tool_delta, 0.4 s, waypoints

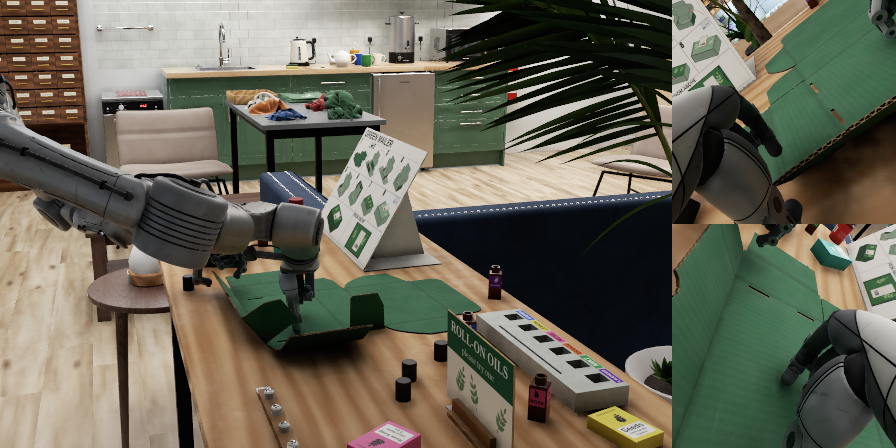R -84 557 1417, 1 100 2, -4 -2 100, 48, tips 11 -1 128, 17 78 130, 7 47 80, -11 44 71. L -240 547 1596, 17 98 5, -94 17 -30, 28, tips 15 -20 122, 16 -81 123, 7 -47 80, -11 -44 71. Base. Camera 571, 0 26 97, 100 1 0

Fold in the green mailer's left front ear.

R504498518502501500518t500498501i501535499m500500501r500500499 L518469490500500500501t500501500i500501500m500500500r500500500 B500500500
